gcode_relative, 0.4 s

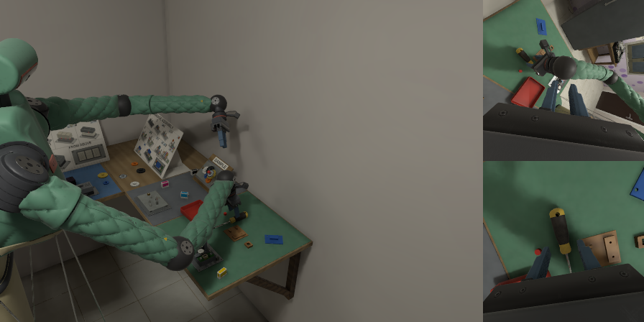R 878 90 63, 24 4 -97, 16 -99 0, 52. L 858 198 382, -12 -70 -71, -60 -52 61, 22. Base. Camera 285 -1253 1177, 37 79 -49, 92 -40 4

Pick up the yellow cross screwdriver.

T1 G91 G1 X-0.4 Y0.0 Z-34.1
